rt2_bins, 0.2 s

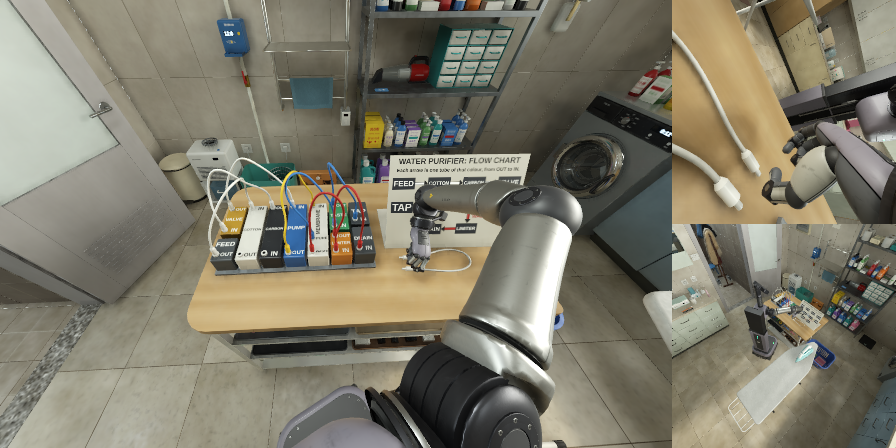R 335 -406 806, 8 26 -96, -90 43 4, 14, tips 14 21 91, 14 58 92, 5 37 62, -8 34 55. Base. Head -28 48. Camera 121 -40 1384, 59 -31 -74, -47 -88 0

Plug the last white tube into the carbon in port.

0 129 128 123 129 128 127 212 128 128 128 128 128 128 128 128 128 128 128 128 128 128 128 128 128
